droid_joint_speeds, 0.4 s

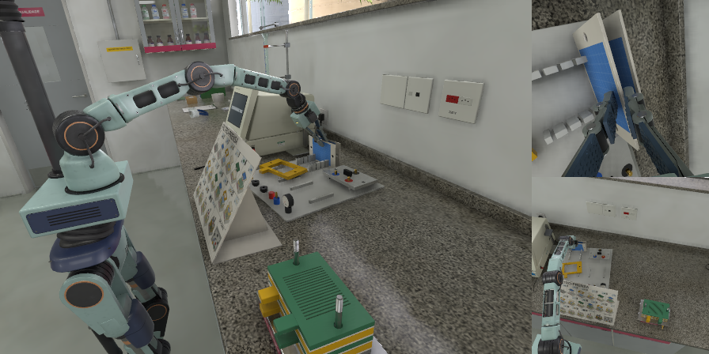R joints -19 70 -13 39 12 39 -88, 854 204 118, 55 9 -83, 82 13 56, 12. Torso joints 451. Base. Camera 269 -865 498, 27 87 -41, 95 -32 -7

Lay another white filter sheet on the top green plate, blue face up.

[0.01, 0.03, 0.00, -0.12, -0.01, 0.09, 0.01, 0.93, 0.000, 0.000, 0.000, 0.000]
